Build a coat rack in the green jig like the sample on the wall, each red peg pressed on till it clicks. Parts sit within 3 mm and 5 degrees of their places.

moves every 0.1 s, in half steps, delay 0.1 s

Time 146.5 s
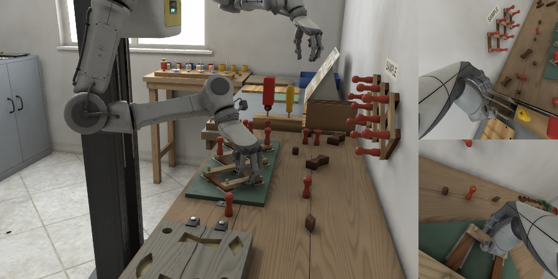C519 R525604470501600497556497417018t515531635i525565635m507564635r489547560e423564477 L589544607500600500440500580046t513480634i526418635m506419635r489457571e523493699

Rt500513497
Rt500510498i499495499m500496499
Rt500503499i500498499m500499499
R497502499t500499500i500501500m500501500
hold
Rt500499500i500501500m500501500
Ri500501500m500501500
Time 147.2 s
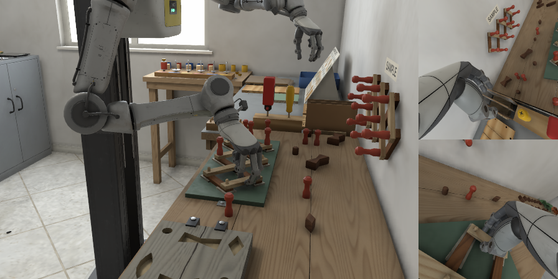C519 R525605470501600497556497417021t515529635i526567636m507566635r489547560e423564477 L589544607500600500440500580046t513480634i526418635m506419635r489457571e523493699

R499498498t500497500i500503500m500503500
R498486496t499495500i500507500m500508500r500499503
R496472493t499493499i500510500m500511500r500499506
R490460481t499494499i500510500m500510500r500499506e500492479
R483454464500498500500t500497500r500499506
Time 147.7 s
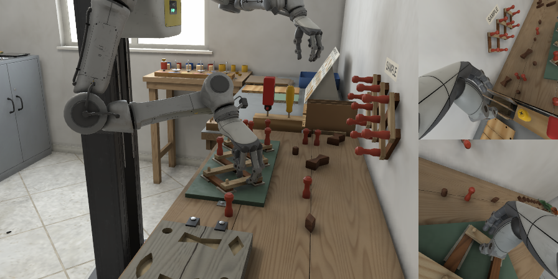C519 R525603470502600497556497417030t514525635i526572636m507571635r489546562e423564477 L589544607500600500440500580046t513480634i526418635m506419635r489457571e523493699

R473458437503496501500t500499500m500503500r500498505
R466466419503496501500
R464476415503494501500r500499502e460460442
R467486420503494501500e461458444
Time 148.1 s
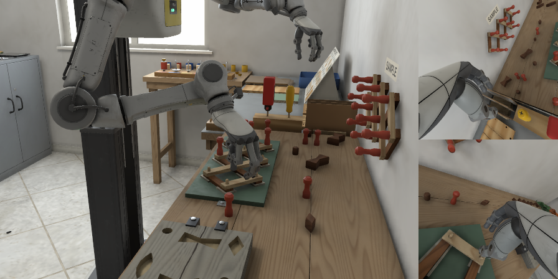C519 R520593457501600499558498418042t514521634i526580636m507580635r489544570e418559468 L589544607500600500440500580046t513480634i526418635m506419635r489457571e523493699

R469492430e466462457
R474498443500498500500
R481504460
R489510474
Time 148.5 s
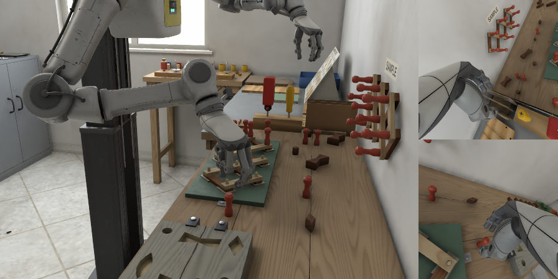C519 R515591444501600501560500420042t514522634i526580636m507580635r489543571e410551458 L589544607500600500440500580046t513480634i526418635m506419635r489457571e523493699

hold
R496502497
hold
hold
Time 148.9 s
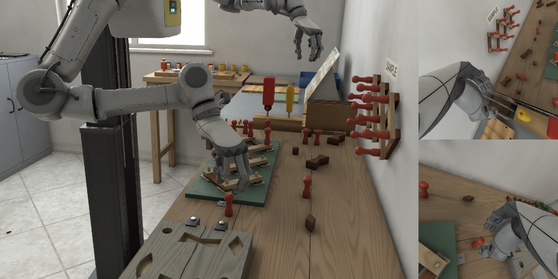C519 R513593439501600500561500421042t514521634i526580636m507580635r489543571e408549458 L589544607500600500440500580046t513480634i526418635m506419635r489457571e523493699

hold
hold
R497522499t501504500i500496500m500496500
R497542499t501507500i500492500m500493500
R498548501t502510500i500489500m500490500
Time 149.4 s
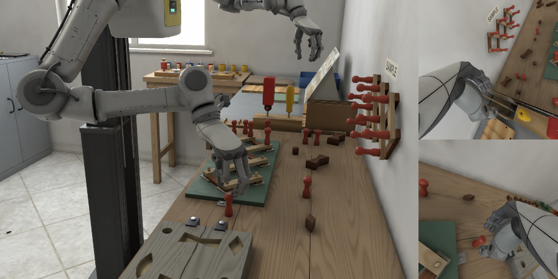C519 R513596439500600500561500420038t514523634i526578636m507578635r489543571e408550458 L589544607500600500440500580046t513480634i526418635m506419635r489457571e523493699

R498540501500500500500t502510500i500489500m500490500
R498528501t502510500i500489500m500489500
R497518499t501509501i500494500m500495500
Rt500503501i500495500m500495500
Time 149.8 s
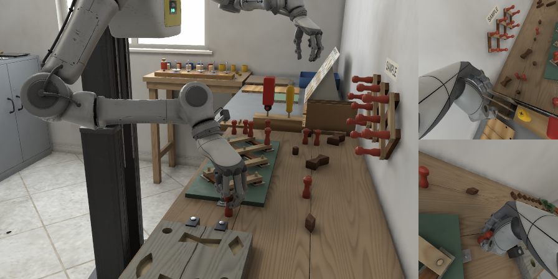C519 R513604439500600500561500421013t516536634i526564636m507565636r489543571e408552462 L589544607500600500440500580046t513480634i526418635m506419635r489457571e523493699

Rt500503500
Rt500504498i499497499m499496499
Rt501509497i499494498m499494498r500500497
Rt500504499i500496499m500496499
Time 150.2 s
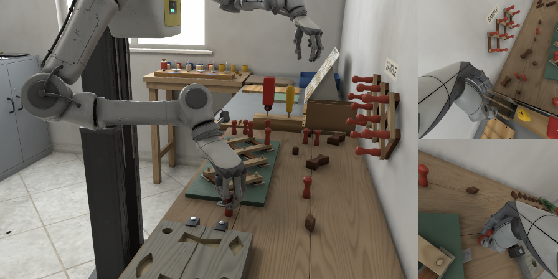C519 R513605439500600500561500421006t517539634i525560636m507562636r489543571e408552462 L589544607500600500440500580046t513480634i526418635m506419635r489457571e523493699

Rr500500497
Rt500504499r500500497
R498498501t500504499i499499500r500501498
R496486502t500504499r500501498e502494490
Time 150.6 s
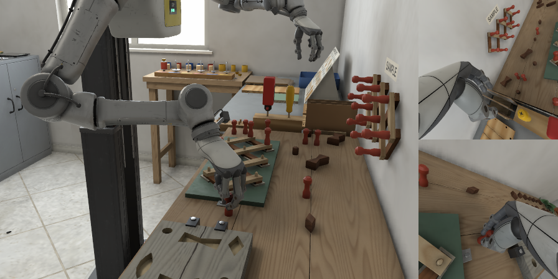C519 R513605439500600500561500421005t517539635i526559635m507561636r489543567e408552462 L589544607500600500440500580046t513480634i526418635m506419635r489457571e523493699

R497472506t500503499m500498499r500501500
R492458520498502501500t500502499
R488452538498506501500t500502499r500500502
R483454566496512502500t500502499
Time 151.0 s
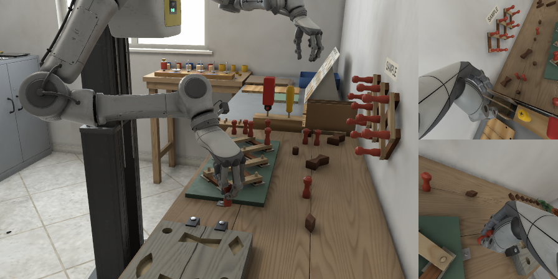C519 R512598442500600499560499420006t516538634i525559636m507561636r489545566e408551461 L589544607500600500440500580046t513480634i526418635m506419635r489457571e523493699

R476462587496516502500t500502500r500499502e508532557
R473472603495520503500t500502500e510536574
R471482606495522503500e512536586
R474490600495520503500i500500499m500499499r500500501e514532586
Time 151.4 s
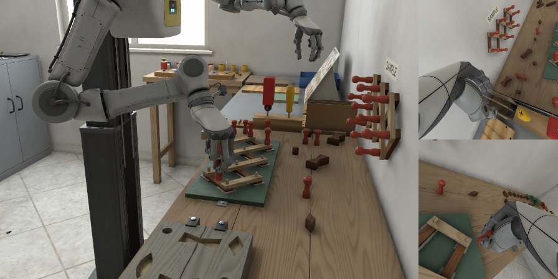C519 R507591461499600496549497413006t516538635i525559636m507561636r489544568e408557473 L589544607500600500440500580046t513480634i526418635m506419635r489457571e523493699

R476496587496516502500e511524576
R481500571499512503500e508516562
R485504558499508503500r500500501
R488510541i500499500
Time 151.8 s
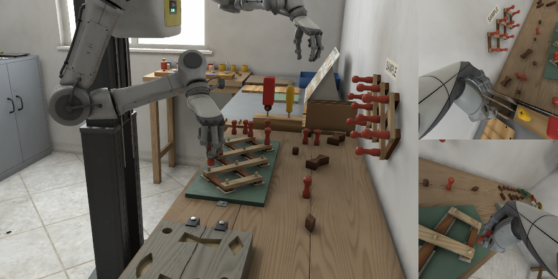C519 R502590478497600493539495408006t516538635i525560635m507561635r489544569e409561489 L589544608500600500440500580046t513480634i526418635m506419635r489457571e523493699

R491512525
R495508512t500502499
Rt500502499
hold
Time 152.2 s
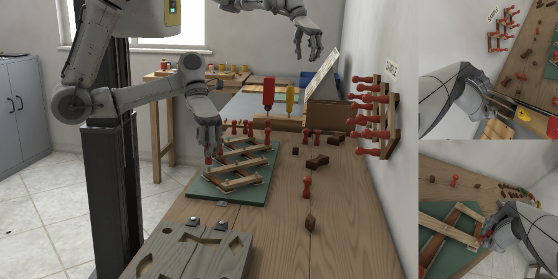C519 R501591483497600493538495408006t516538635i526559635m507561635r489544570e408562494 L589544608500600500440500580046t513480634i526418635m506419635r489457571e523493699

Rt500504499m499498499
R497500499t500508498i500497500m499496499r500500498
R496504497500500496500t500509497i499497499m499496498r500500497
R496508497500500491500t500507498r500500497
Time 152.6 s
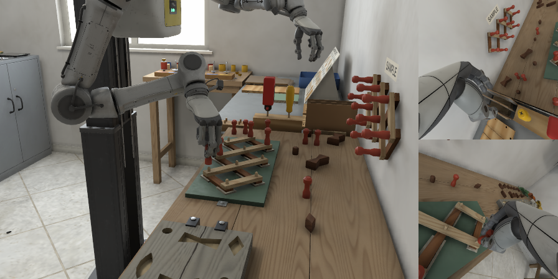C519 R501592483497600493539495408005t517539634i526559636m507561635r489544569e408562494 L589544608500600500440500580046t513480634i526418635m506419635r489457571e523493699

R496508497501500493500t500505499r500500497
R497508499t499503499i500498499m500497499r500501497
R499510498t500505499
R499512498t499505499r500501498
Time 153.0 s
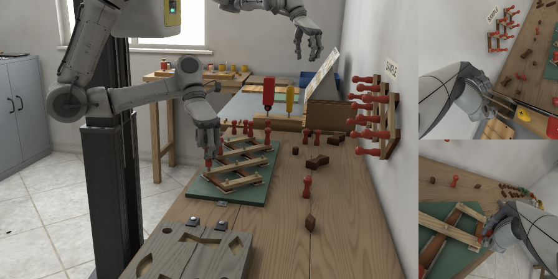C519 R501593483501600493538494408005t517539634i525559635m506561635r489544565e406560494 L589544608500600500440500580046t513480634i526418635m506419635r489457571e523493699

R497512499t499505499
R497512499t499503499
Rt499502499i500499500m500498499r500500501
Rt499502499r500500502
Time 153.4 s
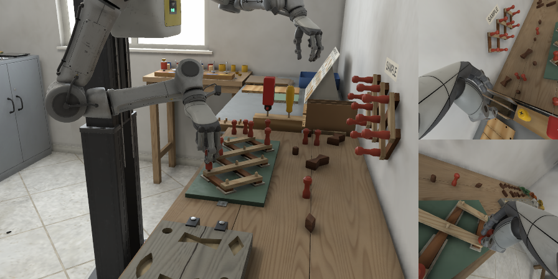C519 R501596483501600493538493408004t517539634i526559635m506561635r489545563e405560494 L589544608500600500440500580046t513480634i526418635m506419635r489457571e523493699

Rt499502499r500499503
Rt499503499
Rt499505499i499499500
R497508499t499507498i499498499m500497499r500501499
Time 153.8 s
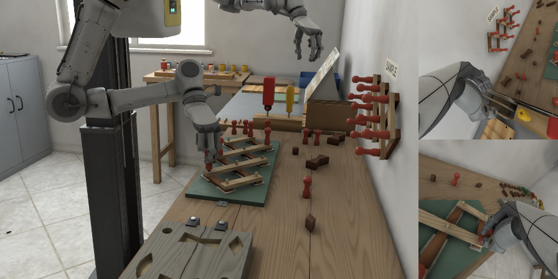C519 R501596483501600493538493408005t517539634i526559635m506561635r489544566e405560494 L589544608500600500440500580046t513480634i526418635m506419635r489457571e523493699

R497514499t499507498m500496499r500501497
R498518501t499505498e499500494
R498520501t499505499
R497520499t499506499r500501499
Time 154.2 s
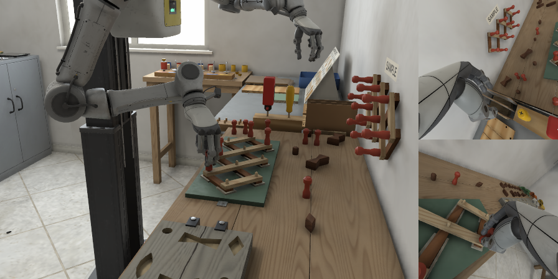C519 R501598483501600493538493408005t517540634i526559635m506562636r489545564e405560494 L589544608500600500440500580046t513480634i526418635m506419635r489457571e523493699

R497522499t499510497i499495499m500492497r500501498
R497526499t499511497i499496499m500493497
R497524499t499508497m500494497r500501498
R497524499t501507498m500495498
